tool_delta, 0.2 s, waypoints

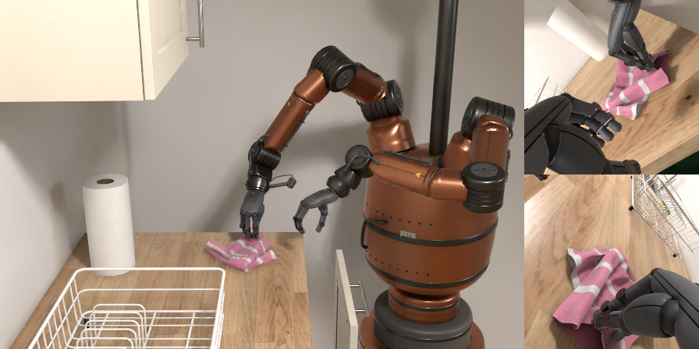R -29 747 1660, 1 100 -1, -38 -1 -92, 0, tips 12 38 105, 18 42 105, 4 44 106, -10 38 102. L 112 701 1593, -13 99 -3, 97 14 20, 34, tips 12 -16 105, 18 -62 105, 3 -62 105, -10 -63 102. Camera 1694, 0 33 94, 100 1 0

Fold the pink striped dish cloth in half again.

R495498506500500500500t501504497i499500498m500502498r499510501 L500500500500500500499t500499500i500500500m500500500r500500500
